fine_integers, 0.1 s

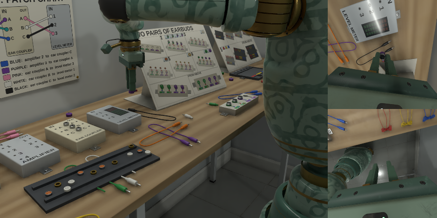R 308 -414 193, 1 1 -100, 26 -97 -1, 25. L 528 312 104, 0 1 -100, 97 -22 0, 16. Base. Camera -367 832 405, 76 -55 -35, -59 -81 0
30783,-41438,19321,-31025,-4079,-138,2460,52766,31215,10355,-24520,-19519,-160,1561,0,0,0

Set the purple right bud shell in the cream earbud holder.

30800,-41438,19325,-31027,-4082,-143,2460,50907,26176,10310,-26046,-17318,6,1068,-4,20,1
